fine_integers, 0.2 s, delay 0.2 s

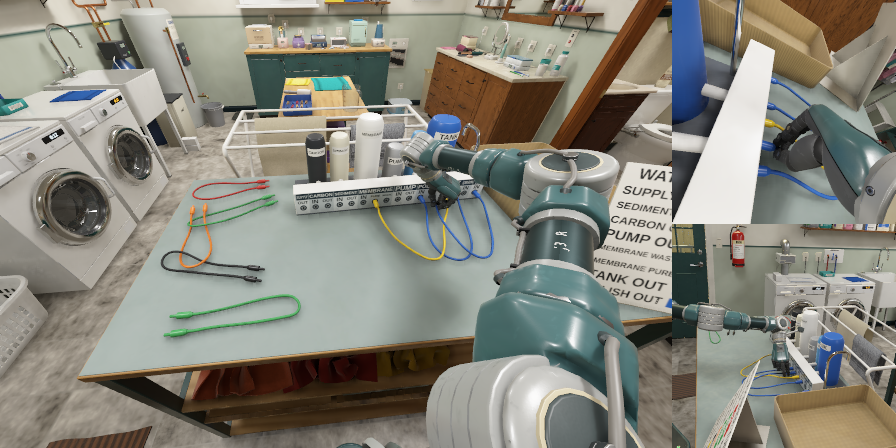R 424 -668 896, 11 -11 -99, -71 -71 0, 1, tips 15 35 125, 24 50 126, 6 52 127, -10 41 58, -21 40 52. Base. Head -36 43. Camera 119 -54 1379, 59 -43 -68, -59 -81 0
42411,-66832,89634,28415,-11796,2160,65,1532,3539,12496,2391,5031,12575,643,5177,12703,-970,4057,5760,-2119,4003,5221,0,0,0,-6270,7492

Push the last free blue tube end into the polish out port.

43072,-67086,89568,28074,-12505,2354,0,1967,7273,10615,1796,3141,11604,432,3085,11403,-1015,4196,5623,-2142,4155,5075,-3,-5,-6,-6260,7492
